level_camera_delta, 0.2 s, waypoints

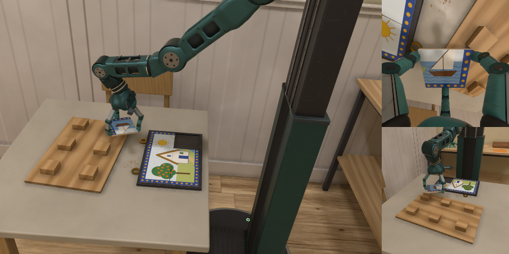R -210 770 1113, -8 100 1, -99 -8 7, 108, tips 0 -64 153, 55 32 153, -51 30 153. Base. Camera 1599, 4 56 83, 100 -7 0

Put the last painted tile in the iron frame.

R508500523496551500485t500516500i483487500m514491500 B500500500
